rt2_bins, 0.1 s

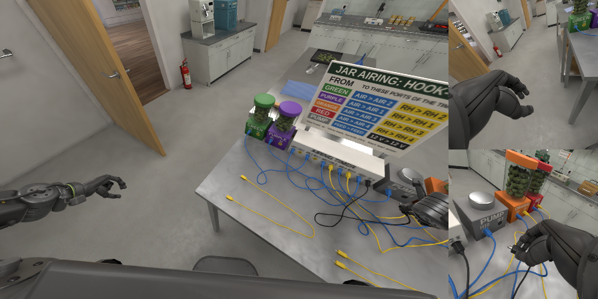R 346 -625 115, 37 -4 -93, -16 -99 -2, 8, tips 12 30 104, 19 50 106, 4 51 104, -8 35 47, -18 35 43. L 335 400 140, 3 -37 -93, -100 -8 0, 21, tips 12 -22 105, 20 -56 106, 5 -56 105, -8 -34 56, -18 -33 50. Base. Head 4 50. Camera 128 5 656, 64 4 -77, 7 -100 0

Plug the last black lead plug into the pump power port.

0 132 116 113 128 128 116 255 128 128 128 128 128 128 128 128 128 128 128 128 128 128 128 128 128 128 128 128 128 188 128 128 128 128 128 128 128 128 128 128 128 128 128 128 128 128 128 128 128 128
